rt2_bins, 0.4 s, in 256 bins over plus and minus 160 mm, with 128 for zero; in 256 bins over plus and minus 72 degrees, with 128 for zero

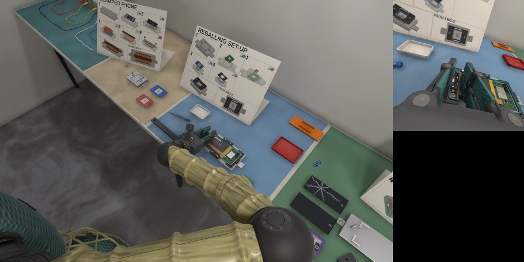R 745 -342 47, 87 -28 -41, -31 -95 0, 20. Base. Camera 218 -550 856, 52 26 -81, 44 -90 -1

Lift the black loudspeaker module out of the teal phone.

0 128 127 128 128 128 128 226 128 128 128
